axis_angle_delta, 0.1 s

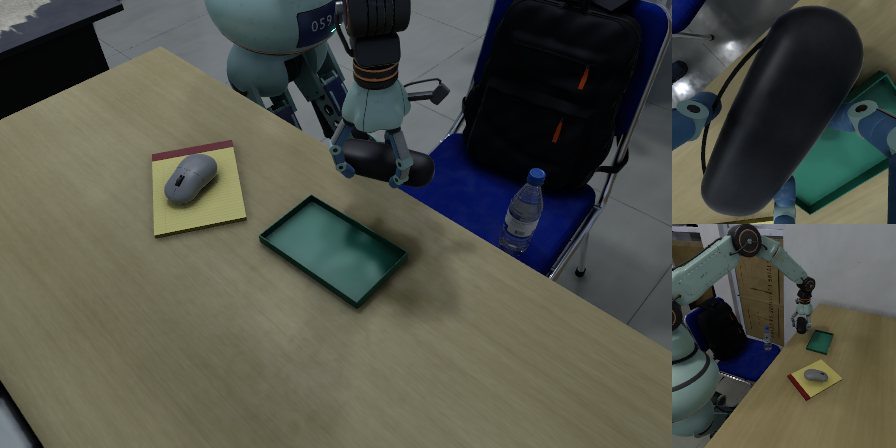R 503 -322 845, 4 -1 -100, 35 -94 2, 76, tips 0 -57 146, 35 20 146, -36 21 146. Camera 936 -813 1409, -51 47 -73, 71 70 -4

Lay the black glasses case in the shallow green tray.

position: 0.2 -5.2 0.3; rotation: 0.07 0.02 -1.00 7.0; gripper: 6.1; thumb: 0.0 1.8 -0.1; index: -0.4 -1.1 -0.2; middle: 1.0 -1.6 -0.4
